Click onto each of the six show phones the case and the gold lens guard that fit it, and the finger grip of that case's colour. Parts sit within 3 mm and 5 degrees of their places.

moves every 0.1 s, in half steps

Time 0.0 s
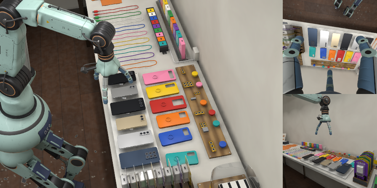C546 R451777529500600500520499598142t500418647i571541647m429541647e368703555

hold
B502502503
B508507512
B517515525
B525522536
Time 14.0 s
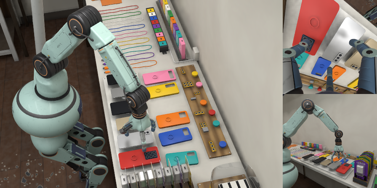C546 R478843519500600500483500598117t500433647i557533647m442533647e431721560

R520494603
R520496603
R522496605
R522498605
R520500603
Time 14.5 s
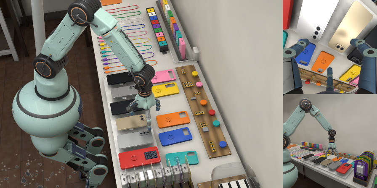C546 R483842547500600499482500598120t500432647i559533646m441534647e430716574

R520500603
R522502603
R522504603
R522506603
R522506603
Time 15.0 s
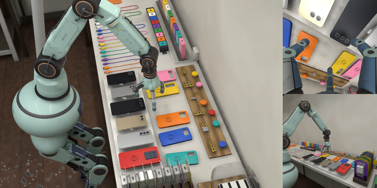C546 R489843576500600500482500598120t500432647i559533646m441534647e431715585

R522506601
R520508603
R520510603
R522512603
R522514601
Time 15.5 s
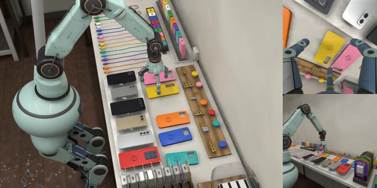C546 R495846605499600500482500598120t500432647i559533646m441534647e435719596

R520514603
R520514601t500508500i494497500m505497500
R522516597500502498500t500514500i489494500m510494500
R519520589t500500499i501501500m499500500
R513520566t500493499
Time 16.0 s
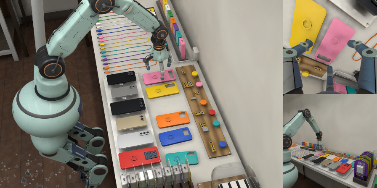C546 R501851631500600499483501599109t500439647i554531647m445532647e441726608

R507518538t500491500
R505512516
hold
R500502500
hold
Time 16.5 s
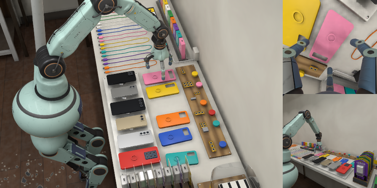C546 R501853634500600500483500599119t500432647i558533646m442533647e443729611

hold
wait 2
R496510500t500496500i504502500m496502500
R490522500
R486524501i503502500m497502500
R486522501502498500500
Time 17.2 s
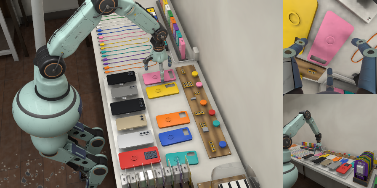C546 R500856634500600500483500599127t500428647i561535647m438535647e444730612

R492522500
R498522500500500500500t500509500i495497500m505497500
R500518500t500513500i489494500m510494500
R500516502m510494500
R500516502t500511501i490494500m510494500
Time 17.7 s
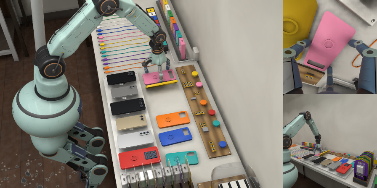C546 R498861634500600499483501599109t500437646i553531647m446531647e445732613

Rt500495500i500499500m504498500
Rt500493500m504497500
Rm504497500
Ri501500500m504497500
Rt500508500i495497500
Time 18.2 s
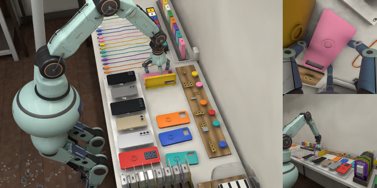C546 R499862635500600500483500599109t500431647i552530646m450529646e446732613

Rt500513500i490494500m508495500
R500498498t500513500i489493500m509494500
R500486498i490493500m511493500
R496470494m509493500
R485448481t500510501i495494500m507492500
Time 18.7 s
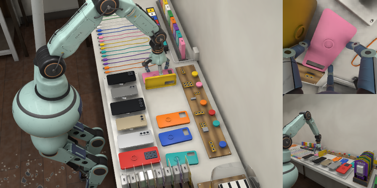C546 R498859634500600500483500599099t500436646i546528646m454529646e444730612

R474432461
R462440437
R449458420
R443478412m505491499
R440492408
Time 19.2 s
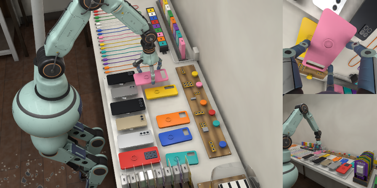C546 R487845616501600501483499599099t500436646i546528646m454528647e431716601

R440498406
R440498404
R440498406
R438500406i497495500m505491500
R442502410
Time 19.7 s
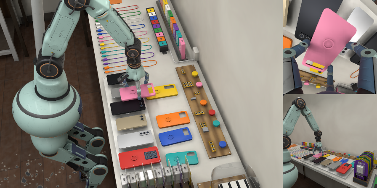C546 R470845590501600501483499599099t500436646i546528646m454528646e421709591

R447506418
R460510438
R476512461
R489510482i498495500m505491500
R498506494
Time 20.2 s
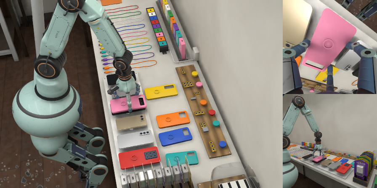C546 R461847576501600500483500599099t500436647i546528646m454528646e419708587

hold
R500502500
hold
Ri499494500
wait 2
R498506502
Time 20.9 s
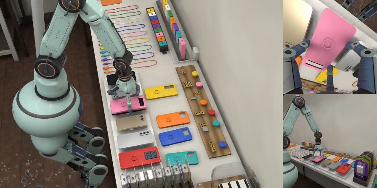C546 R461848576500600500483500599099t500435647i546527646m454527647e419708587

R496512504
R496514506500498502500
R498514506
R498512502
R498510500t499508501i500496500m504494500
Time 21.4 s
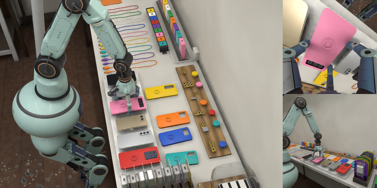C546 R460851577499600500482500598099t500435647i546527646m454527647e422710587

R500508500t500503500i500499500m501498500
Rt500499500i501501500m499501500
R500502500t500497500i503502500m497502500
R500500500t500495500i505502500m495502500
R500494500t500493500i512506500m488506500
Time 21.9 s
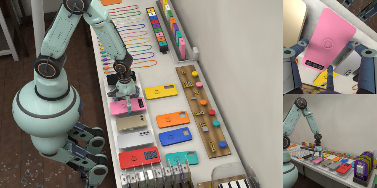C546 R460852577499600500482500598108t500430646i550530647m450530647e423710586

R500486498t500502500i506503500m494503500
R500482492t500507500m497501500
R498482488t500508500i499499500m501499500
R498488492
hold
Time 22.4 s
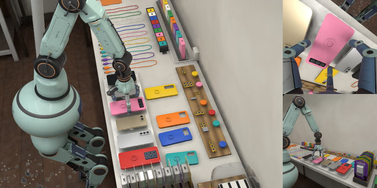C546 R460848575500600500482500598111t500436646i555532647m445532647e419708586

R500500500
Rt500504500i495497500m505497500
Rt500510500i490494500m510494500
Ri490494500m510494500
Rt500508500i491495500m509495500
Rt500505500i496497500m504497500
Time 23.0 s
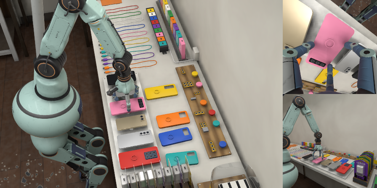C546 R460848575499600500482500598086t500447646i543525647m457525647e419708586

Rt500505500i497498500m503498500
Rt500497501i496497500m504497500
Rt500503500i491495499m509495499
R500502500t500502500i498499500m502499500
R500510500t500508499i496498499m504498499
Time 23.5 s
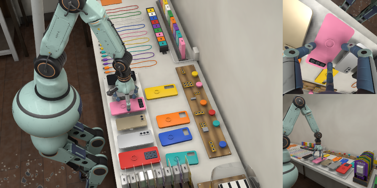C546 R460848575499600500482500598074t500451647i537522646m463522646e420709586

R500518500t500501500i505503500m495503500
R502520500
R502524500i505503501
R500526500i506503502m494503502
R500530500t500497501i506503502m493503502
Ri507504502m492503502
Ri508504502m491504502
Rt500496501i509504503m490504503
Ri510505503m489504503
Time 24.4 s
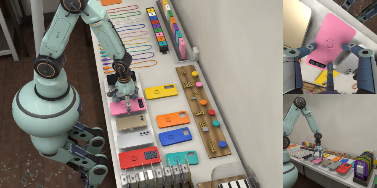C546 R460850575500600500482500598073t500454646i538522645m463523645e421709586

Rt500495501i511505503m488504503
Rt500495502m487505503
R500528502t500492502i515507503m484506503
R502512502t500491502i516508503m482507503
R506494506t500491501i517509502m481508502
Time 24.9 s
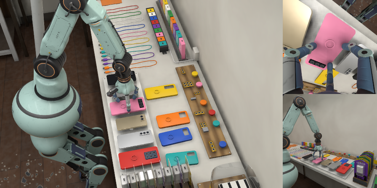C546 R460849575500600500482500598080t500449648i541523647m460523647e421709586

R523480519t500497500i515508501m482508501
R543470534t500492499i510506498m487508498
R564476550t500485499i509506498m491507498
R580490559i506504499m496504499
R587500565i502502500
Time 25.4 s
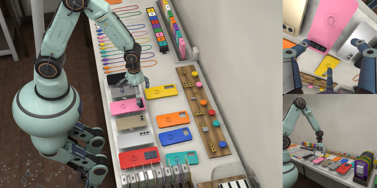C546 R473844585499600500482500598123t500433647i560535647m439535647e423710590

R587504567500498498500m501500500
R585510565
R580518563t500509500i496497500m505497500
R574534559t500513500i491494500m510494500
R566544551t500499500i501500500m499501500
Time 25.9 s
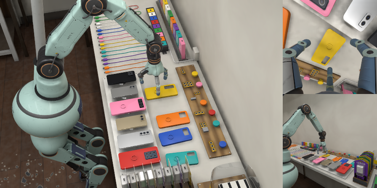C546 R496849603499600499481500598112t500439647i556532647m444532647e438721597

R545538534t500492500
R527528521
R510516508m498501500
R504508502
R500504500
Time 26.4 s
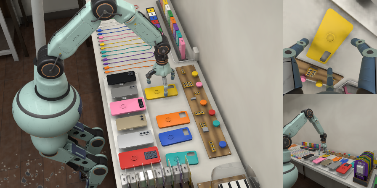C546 R503856608500600500481500598123t500431647i560534647m440535647e445728600

hold
hold
hold
hold
R494500496
R488502494500502500500
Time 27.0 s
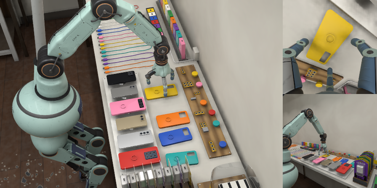C546 R502856608500600500481500598123t500431647i560534647m440535647e445728600

R488508492500504500500
R488516494500504500500
R492520496
R498522498t500508500i496498500m505497500
R500518500t500514500i491495500m510494500
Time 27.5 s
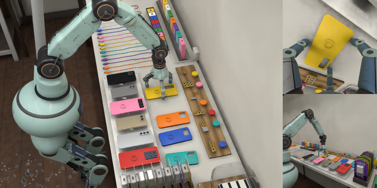C546 R500861607500600500483500599116t500435647i558533647m442533647e446729599

R502512500i491495500m510494500
R500506500i491495500m510494500
Rt500495500i499499500m502498500
Rt500499501i495496501m505495501
Rt500502501i494495501m506495501
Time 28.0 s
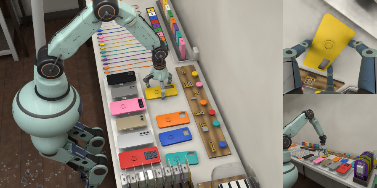C546 R500861607500600500483500599105t500438647i552530647m449530647e447730600

Rt500508500i489494500m511493500
Ri490494500
Rt500508500m510494500
R500502500t500509500i494495500m508493500
R500490498
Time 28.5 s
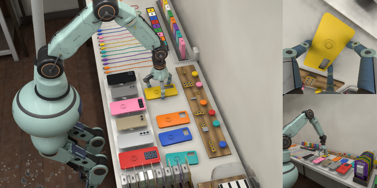C546 R500861607500600500483500599098t500439647i547528647m453529647e447730599

R500474496t500508500i495495500m507492500
R495448486
R489430472
R478436447
R469452423i497495500m505491500
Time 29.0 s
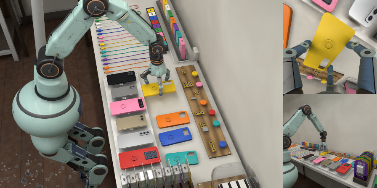C546 R497847598500600500483500599098t500439647i547528647m453529647e438721596

R464474409
R462490403
R462498399500500502500
R462498399
R462500399
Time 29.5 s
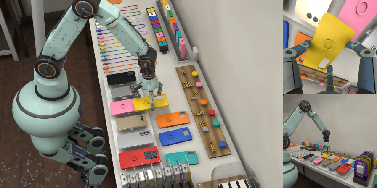C546 R486844571500600501483499599098t500438647i547528647m452528647e431715585

R462500399i498495500
R460498401
R462498401
R462498399498498500500
R462500401
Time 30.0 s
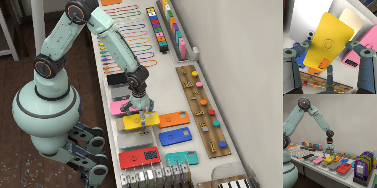C546 R475844544500600501483499598098t500438647i547527647m453528647e428714574

R464506405i499495500m505492500
R467510411
R475512435
R484512461
R493510482
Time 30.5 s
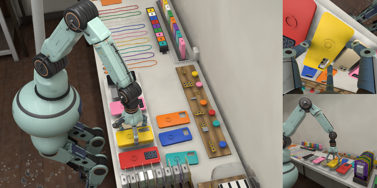C546 R468847526500600500483500598098t500438647i547527647m453527647e427717565

R498506494
hold
R500502502
hold
hold
hold
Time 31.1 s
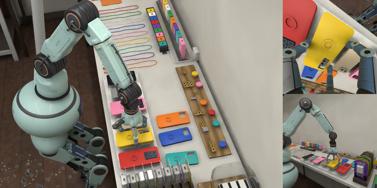C546 R468847526500600500483500598098t500438647i547527647m453527647e428717564

R502506502
R504514504
R504516504
R502516502500502500500
R502512502
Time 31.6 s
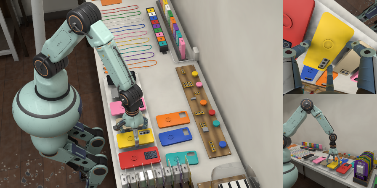C546 R469851526500600500483500599098t500438647i547526647m453527647e430719563

R500510502t500507501i499496500m503494500
R500508500t500503500i500499500m501498500
Rt500499500i501501500m499501500
Rt500497500i503502500m497502500
Rt500496500i505503500m495502500
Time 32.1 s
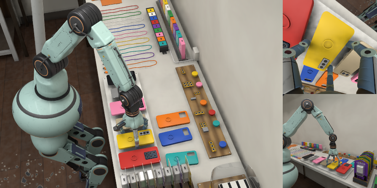C546 R469852526500600500483500599103t500434647i549528647m451529647e431719563

R500496500t500495500i509505500m490505500
R500488498t500503500i503502500m496502500
R500482494t500506500
R500480490
R502488492t500503500
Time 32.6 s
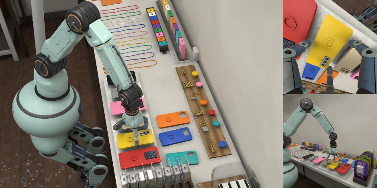C546 R469848525500600500484500599108t500438647i553530647m446531647e429718563

R502496496
hold
Rt500505500i496498500m504497500
Rt500511500i490495500m509494500
Rt500510500i490495500m509494500
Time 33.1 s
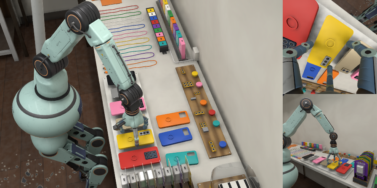C546 R469848525500600500483500599093t500446647i547527647m452527647e429718563

Rt500507500i490495500m510495500
Rt500504500i496498500m504498500
Rt500504500i497498500m504498500
Rt500498500i495497499m506497499
Rt500502500i491494499m510494499
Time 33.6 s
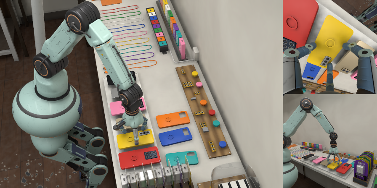C546 R469848525500600500483500599077t500451647i539522647m461522646e429718563

R500502500i498499500m502499500
R500510500t500503500i503502500m497502500
R500518500
R500520500
R500524500m497501501
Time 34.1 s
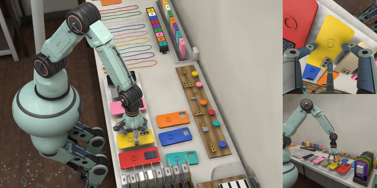C546 R469850525500600500484501599073t500454646i538522645m463522645e430719563

R500528500i503501501m496501501
R500532502i503501502
Rm495501502
R500532500i504501503
R500532500t500501501m494501503
Rm494501503
Ri505502503m493502503
hold
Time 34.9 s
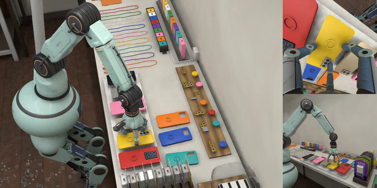C546 R469850525500600500484500599073t500454647i538522646m463523646e430719562

R500530502t500498501i508503503m490503503
R502516502i509504503m489503503
R506500502t500497501m488504503
R520484505t500498500i510505502m487504502
R538470509500498500500t500496499i508504499m487506499
R565472514t500485499i511507498m488508498
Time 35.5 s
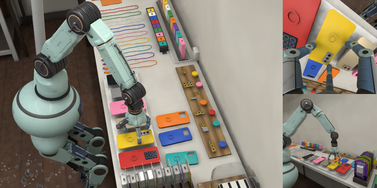C546 R474846526500600501483499599091t500450647i547527648m450526648e430718564

R587488517498496500500t500484499i510506498m492507498
R597498518m496504499
R595502518500496498500i503502499
R595506518t500499500
R593512518500496500500t500512500i495497500m505497500
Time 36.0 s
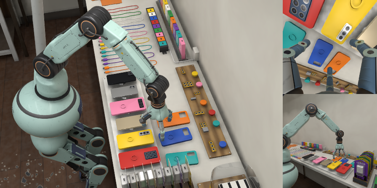C546 R499845530500600500480500598116t500435646i557533646m443533647e441727565

R585526519t500515500i489494500m510494500
R571538515500498498500t500497500i501501500m499501500
R548534510
R526522505t500490500
R510514502
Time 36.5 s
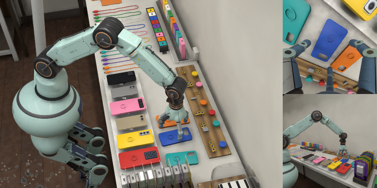C546 R515853534499600500478500598114t500436647i556532647m444533647e451739565

R504508500
hold
hold
hold
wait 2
R496508500
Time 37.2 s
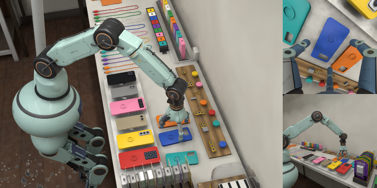C546 R516854534500600500478500598115t500435647i557533646m443533647e451740565

R492516500
R490520500
R490522500500498500500
R494522500
R498522500t500508500i494497500m505497500
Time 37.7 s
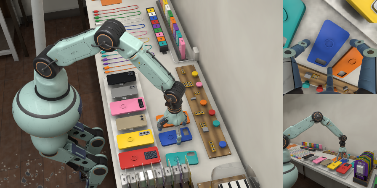C546 R513859534500600500477500597115t500435647i557533646m443533647e452741564

R500518500t500514500i489494500m510494500
R500512500i489494500m510494500
R500506500t500506500i490494500m510494500
Rt500494500i498498500m502498500
Rt500499500i496495500m505496500
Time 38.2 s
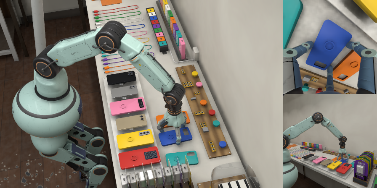C546 R513861534500600500477500597097t500443647i547528646m451529647e453742564

Rt500503500i495495500m506495500
Rt500504500i493496500m507495500
Rt500509500i489494500m511494500
hold
R500500500t500510500i491493499
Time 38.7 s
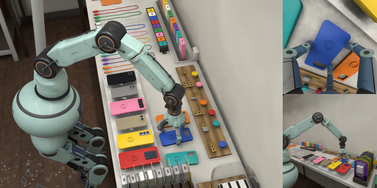C546 R513861534500600500477500597089t500442647i542527647m457526647e453742564

R500490500i492492499m505496500
R496474502t500509500i494491499m503496500
R484450505
R468432509500502500500i494490499
R445436518
